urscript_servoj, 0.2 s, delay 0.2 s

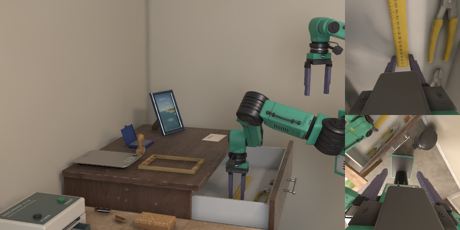R joints 152 11 -95 81 150 -105 75, 330 21 1116, 0 0 -100, 0 -100 0, 80. L joints -65 139 38 99 107 -54 -2, 490 246 704, 0 0 -100, -71 -70 0, 33. Torso joints 605. Camera -971 1271 1378, 87 -45 -20, -46 -89 0
servoj([2.6521, 0.1999, -1.6663, 1.4131, 2.6148, -1.8387, 1.3102]) # right
rq_move(0) # right
servoj([-1.1273, 2.4291, 0.6649, 1.7299, 1.8633, -0.9489, -0.0278]) # left
rq_move(150) # left
set_torso([0.605])

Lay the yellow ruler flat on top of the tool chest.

servoj([2.6534, 0.2005, -1.6657, 1.4144, 2.6158, -1.8387, 1.3114]) # right
servoj([-0.9638, 2.3744, 0.6951, 1.8088, 1.9278, -1.0881, -0.0426]) # left
rq_move(171) # left
